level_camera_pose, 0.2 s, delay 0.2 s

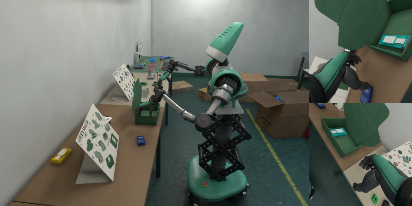R 93 641 1747, 13 99 4, -94 14 -31, 60, tips 15 9 124, 21 85 125, 4 84 125, -12 85 122, -28 87 109. L -74 699 1302, -16 97 -19, 84 3 -55, 73, tips 15 -2 124, 21 -91 126, 4 -91 125, -13 -92 121, -27 -90 109. Base. Camera 824, 0 41 91, 100 0 0
R523660687513599504406514469060t500500500i500500500m500500500r500500500l500500500 L482675575484597481584503445073t500500500i500500500m500500500r500500500l500500500 B500500500

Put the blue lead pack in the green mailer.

Ri500501500m500500499 L478676556497598479600502494074l500497499
